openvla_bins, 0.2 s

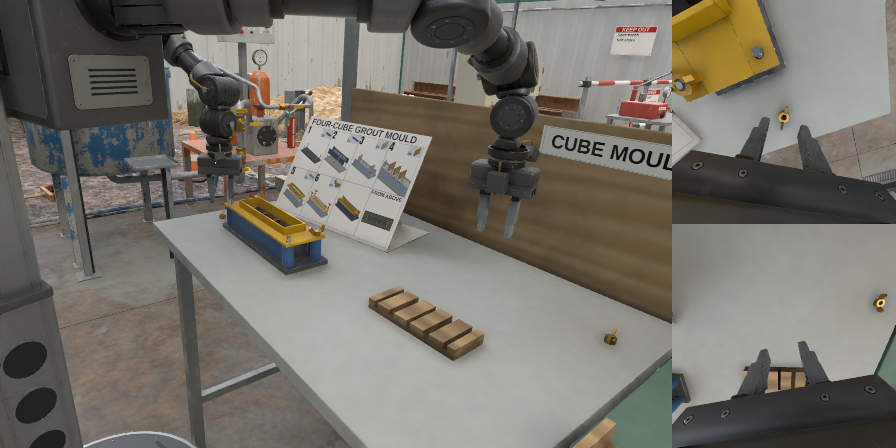R 299 7 866, -4 93 36, 80 24 -55, 40. L -316 -70 1273, -4 94 35, -100 -3 -4, 40. Base. Camera 1277, 4 -93 -36

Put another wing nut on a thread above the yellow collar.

128 128 128 128 128 128 92 127 144 135 128 128 128 93 128 128 128
